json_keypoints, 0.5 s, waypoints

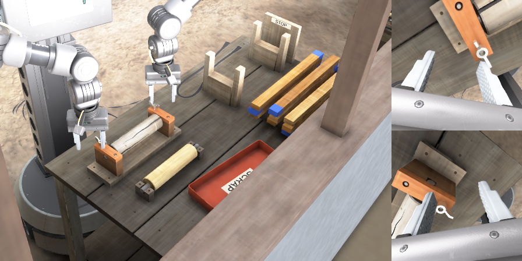R 506 -96 119, 0 0 -100, -44 -90 0, 60. L 424 201 119, 0 0 -100, -44 -90 0, 60. Base. Camera 1535 -482 1164, -59 44 -67, 56 83 6
{"right": {"points": [505.9, -95.7, 238.8, 523.2, -59.8, 118.8, 488.2, -131.8, 118.9]}, "left": {"points": [423.1, 201.1, 239.1, 406.0, 165.0, 119.1, 441.1, 236.9, 119.2]}, "base": [0.0, 0.0, 0.000]}

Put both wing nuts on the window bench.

{"right": {"points": [512.8, -74.1, 238.8, 530.8, -38.4, 118.8, 495.1, -110.0, 118.8]}, "left": {"points": [417.5, 178.3, 239.1, 399.0, 143.0, 119.1, 437.0, 213.5, 119.2]}, "base": [0.1, 0.0, 0.000]}
